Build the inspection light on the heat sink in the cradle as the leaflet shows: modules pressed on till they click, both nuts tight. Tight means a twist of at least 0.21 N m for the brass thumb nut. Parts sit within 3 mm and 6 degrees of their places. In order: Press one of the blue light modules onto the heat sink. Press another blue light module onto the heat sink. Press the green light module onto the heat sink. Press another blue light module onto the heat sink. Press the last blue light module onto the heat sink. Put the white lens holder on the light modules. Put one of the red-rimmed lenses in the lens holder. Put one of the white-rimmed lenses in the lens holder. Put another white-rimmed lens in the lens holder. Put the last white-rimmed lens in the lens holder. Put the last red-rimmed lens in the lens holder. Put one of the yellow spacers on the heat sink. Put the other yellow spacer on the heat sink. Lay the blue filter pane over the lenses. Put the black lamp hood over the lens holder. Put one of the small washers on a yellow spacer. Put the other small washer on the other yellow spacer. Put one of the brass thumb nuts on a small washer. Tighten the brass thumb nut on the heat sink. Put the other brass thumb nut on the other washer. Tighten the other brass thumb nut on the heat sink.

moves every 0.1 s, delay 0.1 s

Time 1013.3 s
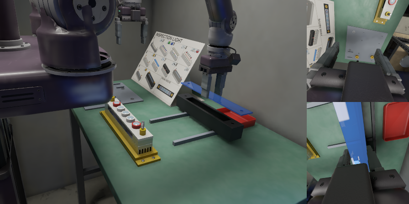C523 R550568432500600500589500546045e515459400 L479538487500600500411500454094e442429456

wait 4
R500499498
hold
hold
hold
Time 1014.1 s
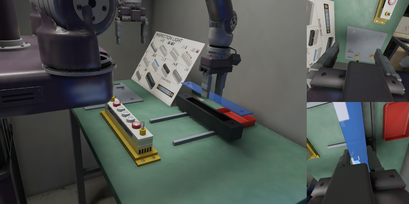C523 R550568431500600500589500546045e515459400 L479538487500600500411500454094e442429456

B496501500
B484503500
R498498499 B468506499
B456508499
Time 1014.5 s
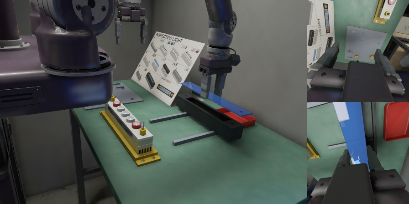C523 R549568431500600500589500546045e513459399 L478539486499600500411499454094e440429455

B451509499
B455508499
B467506499
R506503502500500501500 B484503500
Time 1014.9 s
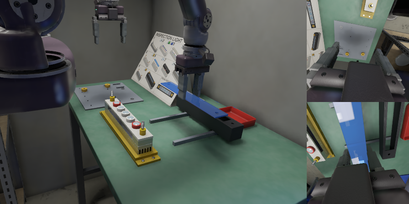C523 R528567424501600500589499546045e494459393 L457538480501600500411501454094e421429449

hold
hold
hold
R497497498
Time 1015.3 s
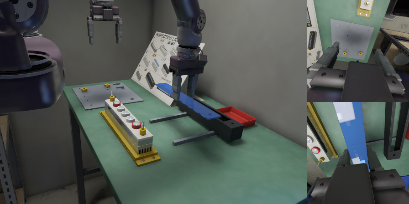C523 R527568424500600500589500546045e491460392 L456539480500600500411499454094e418430449

hold
hold
hold
hold
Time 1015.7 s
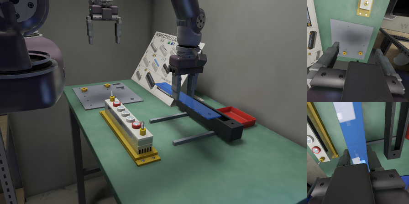C523 R526567424500600500589500546045e491459392 L455538479500600500411500454094e418429449

R494500500
R484499501
R471500503
R461501506
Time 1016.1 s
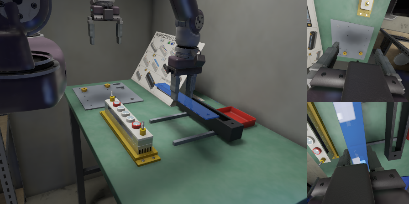C523 R525568424500600500589500546045e489458392 L456539479500600500411500454094e418429449

R455503507
R455503507
R461502506
R468501504
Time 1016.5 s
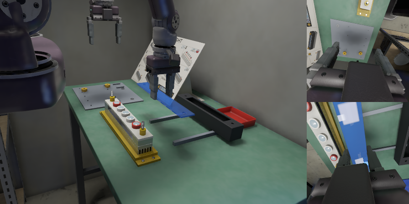C523 R507569428501600500589499545045e481455396 L455538479500600500411500454094e418429449

R477501502
R485500501
R491500501
R494500500
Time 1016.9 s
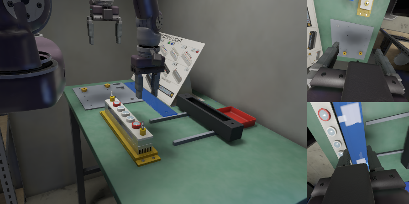C523 R497570429500600500589500546045e475454398 L455538479500600500411500454094e418430449

hold
R499499499
hold
hold
R492499496
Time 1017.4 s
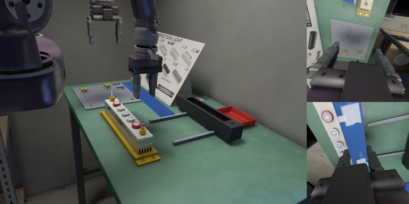C523 R495570430500600500589500546045e475454398 L455538479500600500411500454094e418429449

R484500493
R474501489500499500500
R469503487
R472504489500499500500
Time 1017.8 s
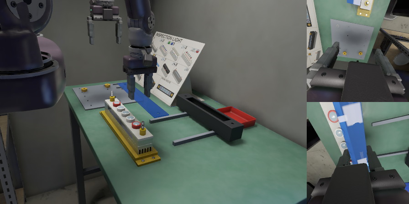C523 R489571427500600500589500546045e472452398 L455538479500600500411500454094e418429449

R479505491500499501500
R489506495
R495506497
R498506498
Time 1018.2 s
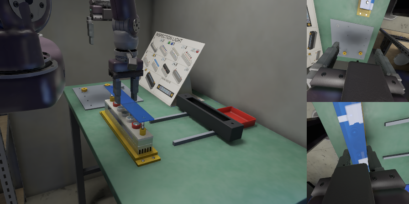C523 R480573424500600500588500547045e468452399 L455538479500600500411500454094e418430449

R499505499
hold
hold
hold
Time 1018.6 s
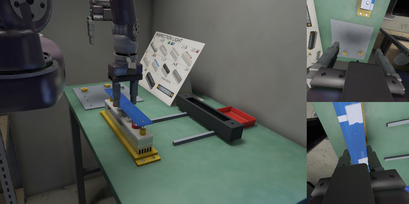C523 R480575424499600500588501547045e468454400 L455538479500600500411500454094e418430449

R499503499
R499507499
R499510499
R500510499 L499499499
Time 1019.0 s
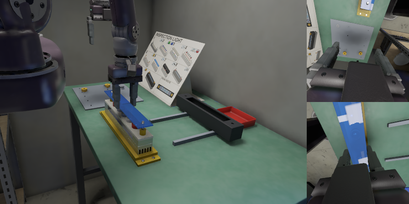C523 R480577424499600500588501547045e468455401 L455538479500600500411500454094e418430449

R500508499
R499505499
hold
hold
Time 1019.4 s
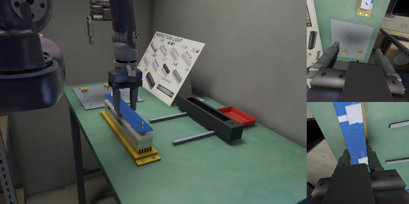C523 R480581424500600500588500547045e469458402 L455538479500600500411500454094e418429449

hold
hold
R499499499500500500517
hold
hold
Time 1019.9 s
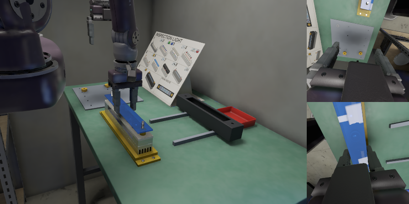C523 R480581424500600500588500547059e469458402 L455538479500600500411500454094e418430449

hold
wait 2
R500493499
R500484499
R501470499
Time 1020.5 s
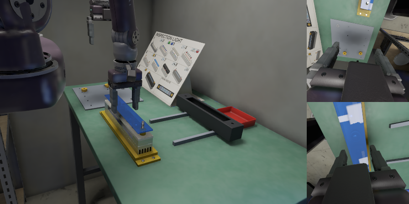C523 R480581424499600500588501547062e469457402 L455538479500600500411500454094e418430449

R504460499500500500510
R515457502
R526461504
R539473508
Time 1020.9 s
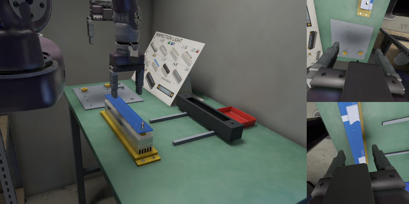C523 R482565425500600500588500547072e467447395 L455538479500600500411500454094e418429449

R547485510
R551494510
R552498510
R552500510
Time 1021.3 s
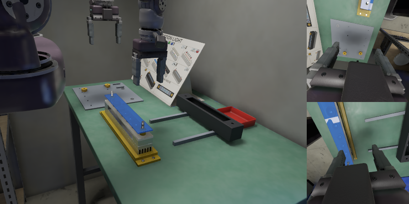C523 R498558428499600500588501547072e474447392 L455538479500600500411500454094e418429449

R551500510
R550500510
R549500510
R542500508
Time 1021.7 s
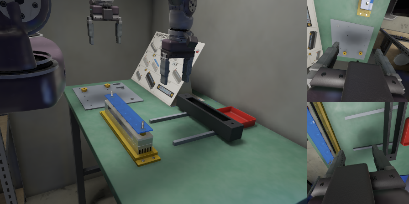C523 R522558433499600500588501547072e486455394 L455538479500600500411500454094e418429449

R534500506501499499500
R523500504
R514500502
R506500500
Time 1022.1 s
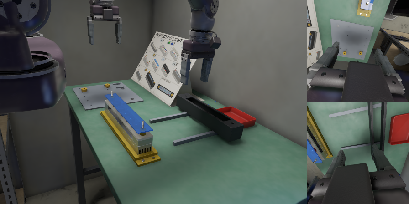C523 R536558436499600500588501548072e493464395 L455538479500600500411500454094e418429449

R502499500
hold
hold
B501501500
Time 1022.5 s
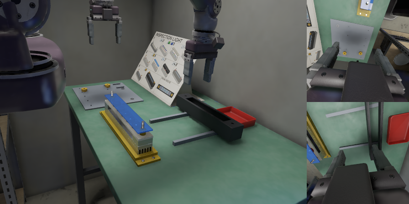C523 R538558436499600500588500548072e494465396 L455538479500600500411500454094e418429449

B509504500
B522510500
B534516499
B537518499
